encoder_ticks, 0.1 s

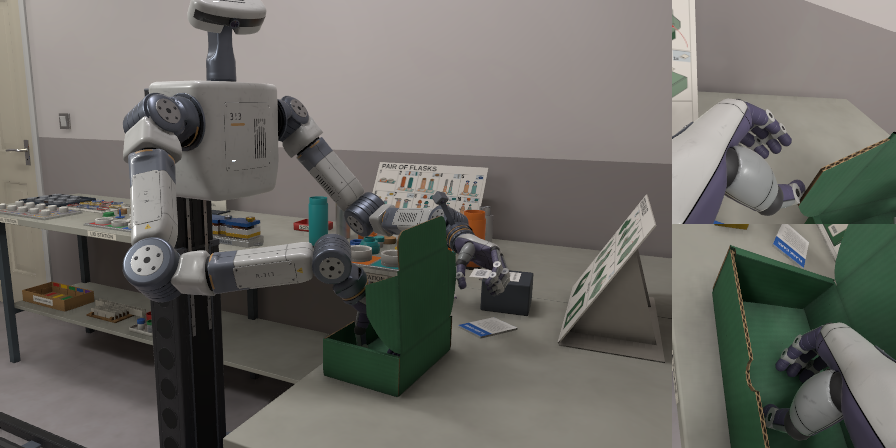R joints 30 28 -36 89 52 -65 -24, 565 -138 818, -1 -2 -100, 61 79 -2, 39, tips 15 19 124, 21 73 126, 4 75 126, -13 75 122, -27 76 110. L joints 35 18 -33 76 60 -32 30, 689 31 934, 15 -81 -56, -98 -6 -18, 39, tips 15 -20 124, 21 -75 125, 4 -74 125, -13 -75 122, -27 -76 109. Torso joints 743. Base. Camera 1060 -1052 1280, -53 82 -20, 84 55 0
2384,2370,1640,3055,2643,1311,1777,39,15,19,124,21,73,126,4,75,126,-13,75,122,-27,76,110,2441,2255,1674,2918,2726,1680,2390,39,15,-20,124,21,-75,125,4,-74,125,-13,-75,122,-27,-76,109,743,0,0,2048

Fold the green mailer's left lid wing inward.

2385,2365,1631,3038,2636,1307,1776,45,15,19,124,21,83,127,4,75,126,-13,75,122,-27,76,110,2400,2259,1682,2984,2664,1669,2446,40,15,-19,124,21,-75,125,4,-74,125,-13,-75,122,-27,-77,109,742,0,0,2048
